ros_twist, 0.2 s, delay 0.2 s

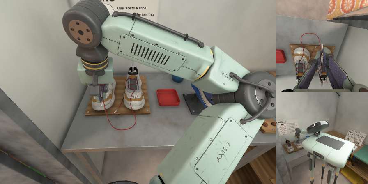R 576 6 224, 26 7 -96, 15 98 11, 5. Base. Head -17 41. Camera 236 -24 517, 72 -22 -66, -29 -96 0

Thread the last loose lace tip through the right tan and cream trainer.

twist: {linear: {x: 0.112, y: -0.158, z: -0.164}, angular: {x: -0.26, y: 0.34, z: 1.25}}
gripper: {position: 0.000}
cmd_vel: {linear: {x: 0.000, y: 0.000}, angular: {z: 0.00}}
head: {pan: 0.00, tilt: 0.00}
